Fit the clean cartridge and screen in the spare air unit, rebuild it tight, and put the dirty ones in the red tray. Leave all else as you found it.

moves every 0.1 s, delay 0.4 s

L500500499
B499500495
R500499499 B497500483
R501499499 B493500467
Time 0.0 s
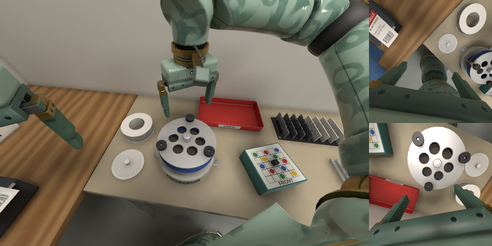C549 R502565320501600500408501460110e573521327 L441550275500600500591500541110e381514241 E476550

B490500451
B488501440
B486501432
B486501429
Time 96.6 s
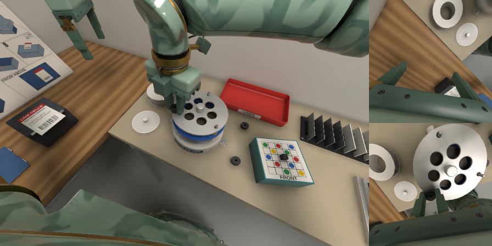C556 R494573312500600499582499442023e561513286 L432554356500600500506500400110e388523304 E517556

R501499500501440501500
R501499500501440501500
R501499500501440501500
R501499500501440501500
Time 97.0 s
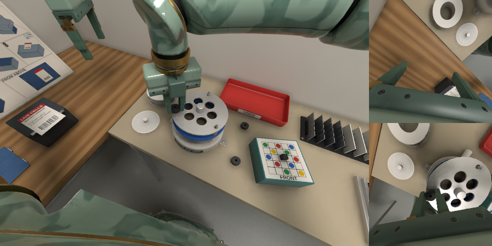C556 R494573312501600499592500538023e560511285 L432554356500600500506500400110e388523304 E517556

R501499500501439501500
R501499500501439501500
R501499500500438501500
R501499500501439501500
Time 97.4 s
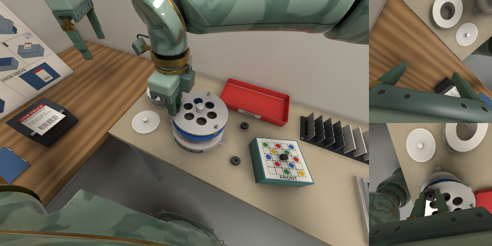C556 R493573312501600500539500592023e559509284 L432554356500600500506500400110e388523304 E517556

R501499500501439501500
R501499500501439500500
R501499500501439500500
R501499500501440501500
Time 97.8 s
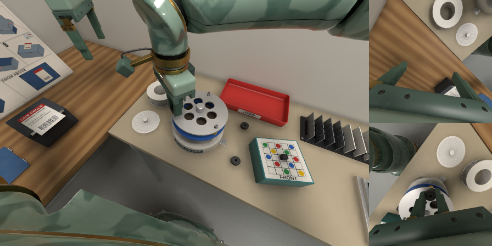C556 R493573312500600500443500582023e559508284 L432554356500600500506500400110e388523304 E517556

R501499500501448501514
R501499500501487501500
R500499500501531501500
R499499500500553500500
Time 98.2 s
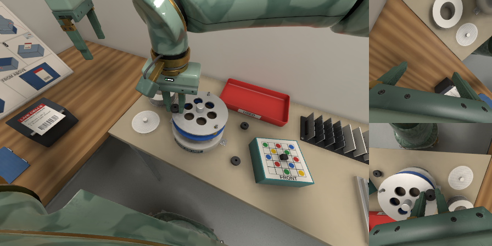C556 R494573311501600499400501506023e559506283 L432554356500600500506500400110e388523304 E517556

R499499499499557500500e503505501
R500500499499557500500
R501500500500557500500
R500499500500557500500
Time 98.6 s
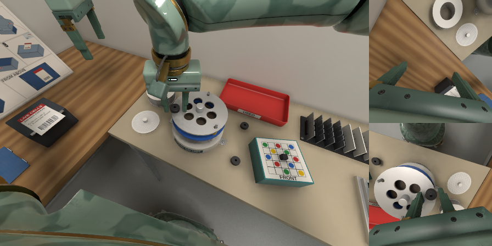C556 R494573312500600500400500507037e559506283 L432554356500600500506500400110e388523304 E517556

R500499499500557500500
R500500499499557500500
R500500499499557500500
R500499499500557500500
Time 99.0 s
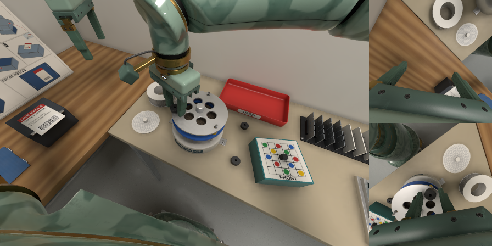C556 R494573312500600500438500579037e560508284 L432555356500600500506500400110e388523304 E517556

R500499499500557500500
R500500499499557500500
R500500500499557500500e501506502
R500499500500556499500
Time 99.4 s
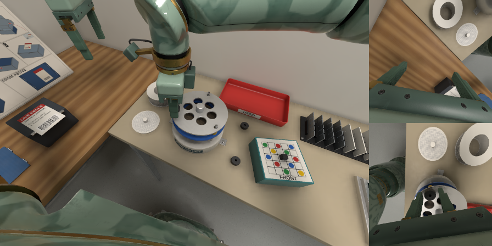C556 R494573312500600500518500598037e560509284 L432555356500600500506500400110e388523304 E517556

R500499499500557499500
R500499499499557500500
R500500499499557500500
R500500500500557500500e502507502
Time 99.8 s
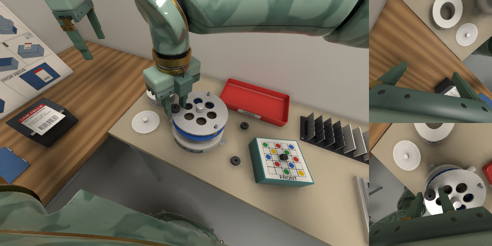C556 R494573312499600500585500553037e561510285 L432554356500600500506500400110e388523304 E517556

R500500499500557500500
R500500499499557500500
R501499499499557500500
R500499499499557500500
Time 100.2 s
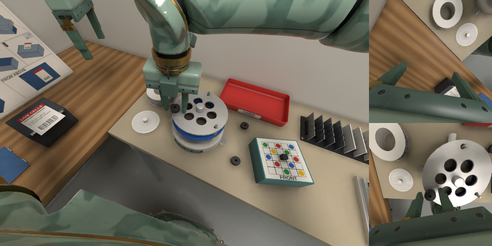C556 R494573312500600500596500472037e561512285 L432554356500600500506500400110e388523304 E517556

R500500500499549499472
R500500500500511499500
R500499499501468500500
R500499500501447501500
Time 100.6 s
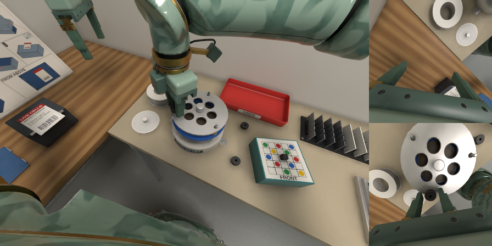C556 R494572312499600500543501410037e562514286 L432554356500600500506500400110e388523304 E517556

R500499500501443500500
R500499499501443500500
R500499499501442501500
R500499499501442501500
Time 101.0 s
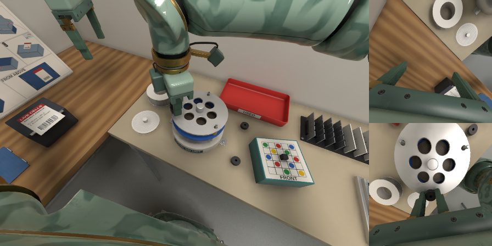C556 R494573312500600500545500411023e561515286 L432554356500600500506500400110e388523304 E517556

R500499499502443501500
R501499499501443501500
R501499499501443501500
R501499499501443501500
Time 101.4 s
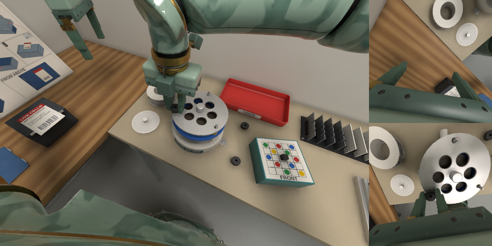C556 R494573312500600499597499475023e560512285 L432554356500600500506500400110e388523304 E517556

R501499499501444501500
R501499499501444501500
R502499499500443501500
R502499499500443501500
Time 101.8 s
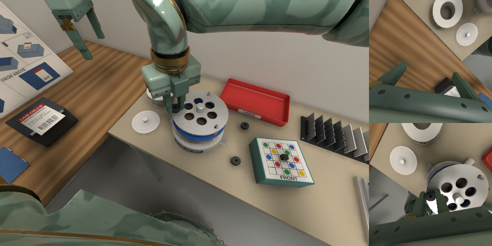C556 R493573312501600500583500555023e560510285 L432554356500600500506500400110e388523304 E517556

R502499500501443501500
R502499500501444501500
R502499500501443500500
R502498500501443499500
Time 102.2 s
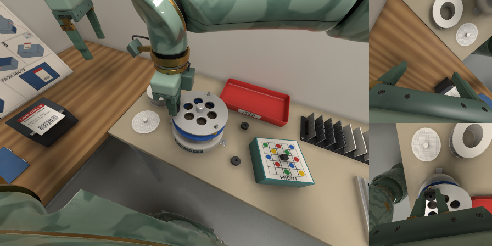C556 R493573312500600500515500599023e560508284 L432554356500600500506500400110e388523304 E517556

R502497500501444499500
R501497501501443500500
R501498501501442500500
R501497501501443500500
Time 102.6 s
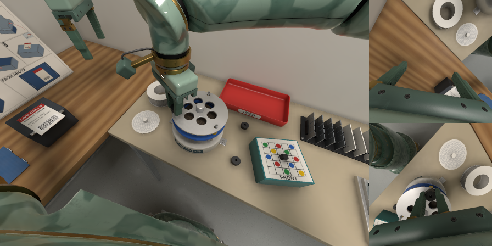C556 R493572311499600500436499577023e560507284 L432554356500600500506500400110e388523304 E517556

R501497501501447500500
R501498501501467500500
R500499500501487499500
hold
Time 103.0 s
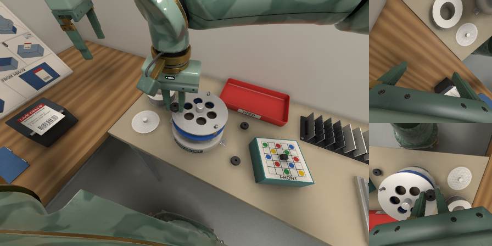C556 R493572311499600500401499515023e560506283 L432554356500600500506500400110e388523304 E517556

hold
R501486500500502501500
R502475499500505501500
R505478494501517500500
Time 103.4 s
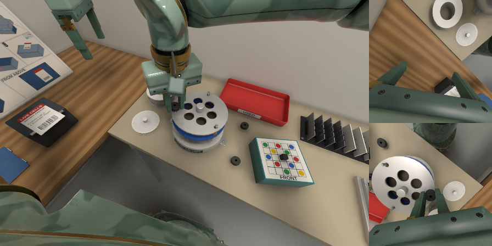C556 R493571311500600500407500464023e559505283 L432554356500600500506500400110e388523304 E517556

R509489489500531499500
R513498486499544500500
R515502485499551500500
R515504484499553500500
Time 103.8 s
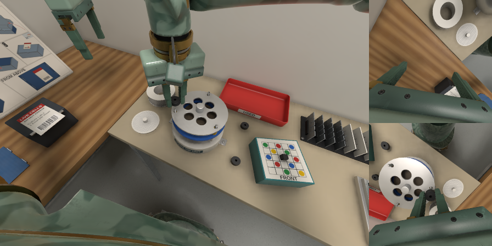C556 R494565311499600500405499470023e560502282 L432554356500600500506500400110e388523304 E517556

R515504483499554500500e520503498
R515504483499554500500e519506499
R515505484499554500500
R515505484499554499500
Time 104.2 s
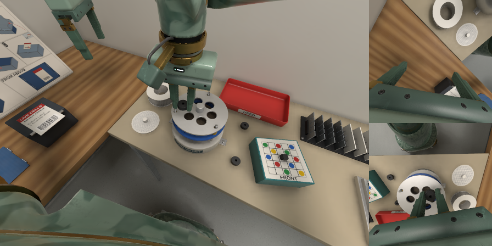C556 R500564305500600500406500534023e566500280 L432554356500600500506500400110e388523304 E517556

R515504484499554499500
R515504483500553500500
R516504483500554500500
R516504484499554500500
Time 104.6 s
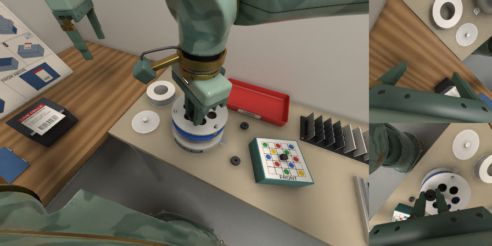C556 R506566299499600500459500591023e574502279 L432554356500600500506500400110e388523304 E517556

R515504484499554500500
R515505484499553500500
R515506484499554500500
R515509484499554499500
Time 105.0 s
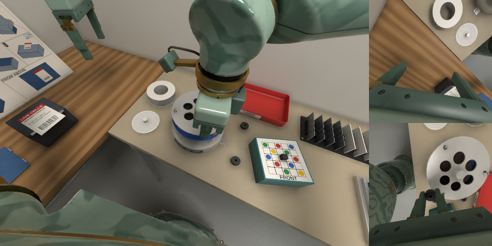C556 R512568292500600501536500593023e582503277 L432554356500600500506500400110e388523304 E517556

R515513483499554499500
R514520484500551500500
R513529486500547500500
R509541491499533500500
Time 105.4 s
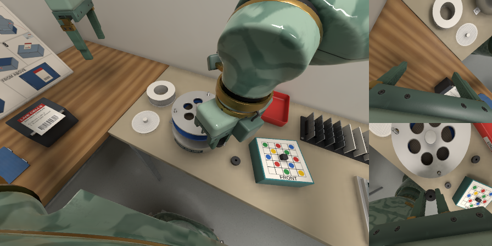C556 R519571285499600500592501540023e589506275 L432554356500600500506500400110e388523304 E517556

R505548496500517499500
R502545498500507499500
R500536499
R500524499
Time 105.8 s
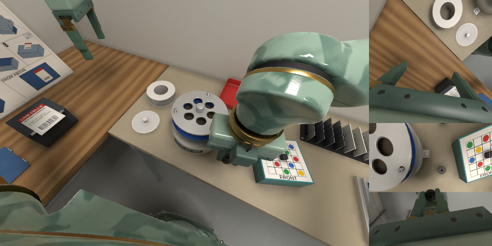C556 R524579280499600501597501477023e596514274 L432554356500600500506500400110e388523304 E517556

R500514499
R500506500
hold
hold
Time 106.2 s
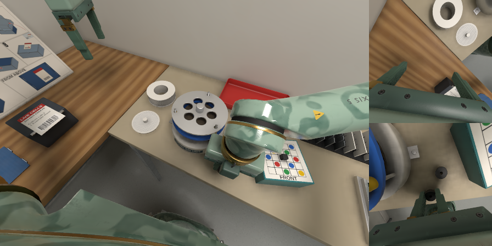C556 R525599278500600500593500462023e595526277 L432554356500600500506500400110e388523304 E517556

R500500500
hold
hold
hold
hold
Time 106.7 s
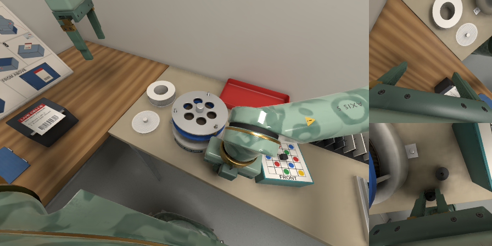C556 R525601278500600500593500462023e595528278 L432554356500600500506500400110e388523304 E517556

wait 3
R500500500500500500514
hold
hold
R500499499
L500499499500500500460
R501489500 L509501494500500500460
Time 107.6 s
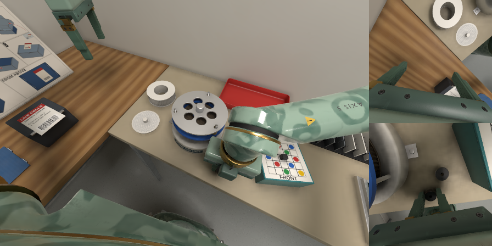C556 R525601278500600500593500462037e595528278 L432554356500600500506500400110e388523304 E517556

R502475501 L524503486500500500460
R507462503 L538504479500499500467
R516455506 L546505475
R527458512 L550506472500500500500
R537467517 L551506471
